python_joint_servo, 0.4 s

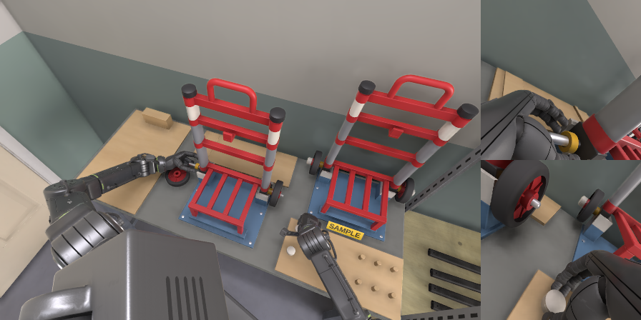R joints 36 31 -65 102 20 -61 56, 495 -51 24, -3 13 -99, 98 21 0, 25, tips 12 18 105, 20 55 105, 5 56 106, -8 34 56, -18 33 50. L joints -5 60 -22 70 -5 52 142, 446 382 77, 21 -97 -12, -97 -22 7, 35, tips 12 -15 104, 20 -64 106, 5 -63 105, -8 -34 53, -18 -33 47. Torso joints 692. Base. Camera 128 -75 890, 45 34 -83, 61 -79 0
right.servo_j([0.623, 0.548, -1.128, 1.775, 0.355, -1.072, 0.980])
right.gripper.move(0.025)
right.move_thumb(0.012, 0.018, 0.105)
right.move_index(0.020, 0.055, 0.105)
right.move_middle(0.005, 0.056, 0.106)
right.move_ring(-0.008, 0.034, 0.056)
right.move_little(-0.018, 0.033, 0.050)
left.servo_j([-0.088, 1.044, -0.390, 1.215, -0.080, 0.902, 2.475])
left.gripper.move(0.035)
left.move_thumb(0.012, -0.015, 0.104)
left.move_index(0.020, -0.064, 0.106)
left.move_middle(0.005, -0.063, 0.105)
left.move_ring(-0.008, -0.034, 0.053)
left.move_little(-0.018, -0.033, 0.047)
torso.move(0.692)
base.move(0.000, 0.000, 0.000)

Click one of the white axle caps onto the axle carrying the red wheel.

right.servo_j([0.628, 0.550, -1.125, 1.786, 0.360, -1.084, 0.980])
right.gripper.move(0.006)
right.move_thumb(0.014, 0.031, 0.101)
right.move_index(0.019, 0.049, 0.103)
right.move_middle(0.005, 0.050, 0.104)
right.move_ring(-0.008, 0.034, 0.053)
right.move_little(-0.018, 0.033, 0.048)
left.servo_j([-0.082, 1.058, -0.391, 1.155, -0.079, 0.960, 2.482])
left.gripper.move(0.039)
left.move_thumb(0.012, -0.013, 0.104)
left.move_middle(0.005, -0.065, 0.105)
left.move_ring(-0.008, -0.034, 0.055)
left.move_little(-0.017, -0.033, 0.048)
